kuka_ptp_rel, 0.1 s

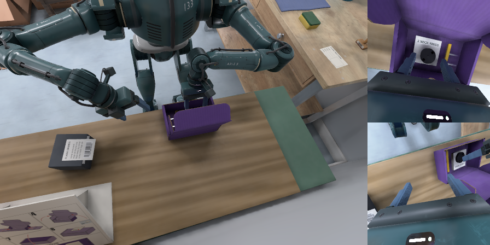R joints 98 65 -87 116 113 -78 52, 399 -192 917, 1 43 -90, 2 90 43, 90. L joints 86 25 -84 122 67 -97 92, 403 42 855, 37 -1 -93, -3 -100 0, 63. Torso joints 265. Base. Camera 684 -130 1463, -35 17 -92, 25 97 8

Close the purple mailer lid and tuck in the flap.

L: PTP_REL {A1 0.17, A2 -0.03, A3 0.28, A4 0.14, A5 0.33, A6 -0.27, A7 0.09}
